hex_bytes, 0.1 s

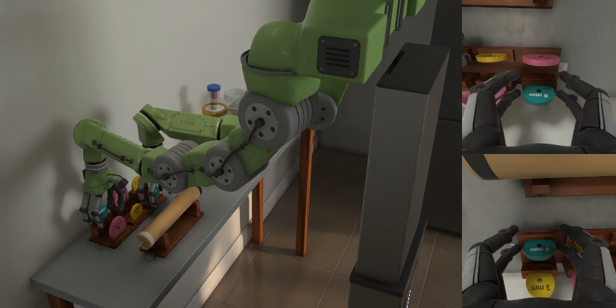R -243 914 1352, 0 100 0, -45 0 -89, 64, tips 18 -41 147, 18 40 146, -18 40 146, -18 -40 146. L -372 883 1217, 0 100 0, -45 0 -89, 65, tips 18 40 147, 18 -40 146, -18 -40 146, -18 40 146. Base. Camera 955, -1 50 87, 100 2 0

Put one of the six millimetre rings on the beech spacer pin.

8008008008008008007CB8008008008008008008008008008008008008008008008008008007B7800800800800800800800800800800800800800800800
